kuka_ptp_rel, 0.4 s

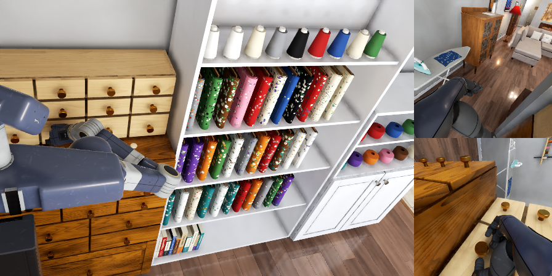R joints 72 59 -93 118 54 -50 -66, 509 -165 1150, 75 -14 -64, 1 98 -20, 28, tips 16 17 107, 16 77 108, 6 44 75, -10 40 66, -21 39 59. L joints 91 85 -23 109 91 -106 77, 382 384 1473, 45 -52 -73, -68 -72 9, 96, tips 15 12 123, 21 -106 124, 4 -106 125, -13 -107 122, -28 -104 102. Torso joints 787. Camera -612 -112 2270, 63 -38 -68, -32 -92 21

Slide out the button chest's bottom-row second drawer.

R: PTP_REL {A1 -1.85, A2 0.60, A3 0.53, A4 -2.88, A5 1.93, A6 0.88, A7 -1.85}
R: GRIP(17.3)
R: SET_thumb({thumb_x 1.0, thumb_y 9.0, thumb_z 0.2})
R: SET_index({index_x 1.1, index_y -9.6, index_z 0.0})
L: PTP_REL {A1 -0.08, A2 0.01, A3 -0.10, A4 -0.04, A5 -0.09, A6 0.05, A7 0.01}
